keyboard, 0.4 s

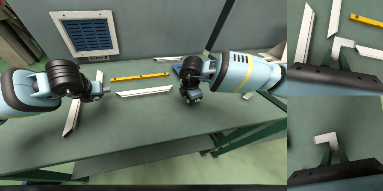R 243 384 322, 34 94 6, 18 0 -98, 23. L -222 332 307, -9 87 49, 98 0 18, 23. Base. Head 0 47. Camera 402, 0 73 68, 100 0 0

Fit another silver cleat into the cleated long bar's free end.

R> d1 r49 w6 q7 x10 L> d3 f33 s1 k1 j1 x10
